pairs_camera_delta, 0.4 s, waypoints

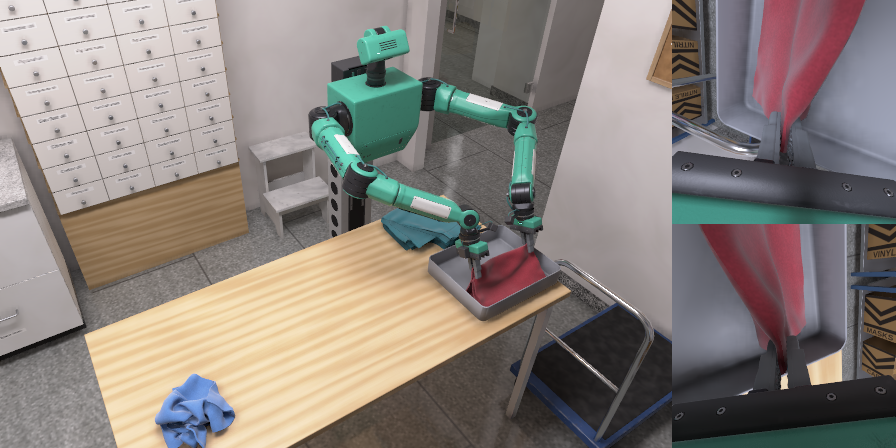R 475 170 1820, 23 93 29, 47 16 -87, 7. L 691 87 1925, 22 93 30, -47 -17 86, 8. Base. Camera 1369, -1 -79 -62

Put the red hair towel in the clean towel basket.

R: position x=-20 y=+8 z=+48 rotation rx=+0.1 ry=-0.1 rz=+0.1 grip=-3 | L: position x=-19 y=+8 z=+48 grip=-1 | base forward=+0 left=+0 turn_left=+0.0
